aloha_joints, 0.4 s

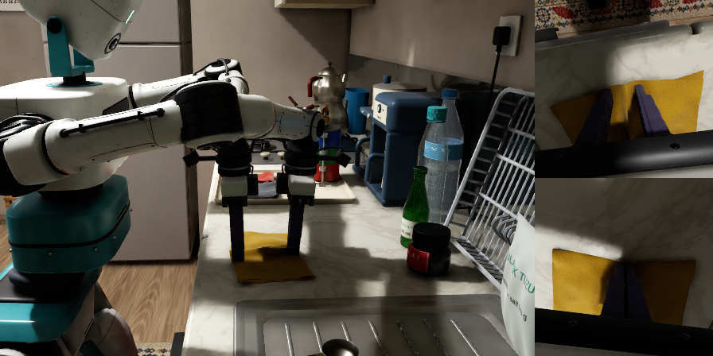R joints 106 14 -111 79 -68 79 60, 492 -54 14, -7 0 -100, -1 -100 0, 2. L joints 104 3 -102 95 102 -78 90, 379 -58 15, 3 0 -100, 1 100 0, 35. Torso joints 333. Base. Camera 389 -972 446, 5 96 -29, 100 -5 0
[1.820, 0.046, -1.773, 1.665, 1.774, -1.367, 1.566, 0.27, 1.844, 0.250, -1.933, 1.380, -1.187, 1.375, 1.046, 0.02, 0.333, 0.000, 0.000, 0.000]

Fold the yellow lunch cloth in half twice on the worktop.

[1.816, 0.044, -1.782, 1.671, 1.762, -1.361, 1.574, 0.24, 1.837, 0.248, -1.936, 1.375, -1.187, 1.373, 1.042, 0.03, 0.333, 0.000, 0.000, 0.000]
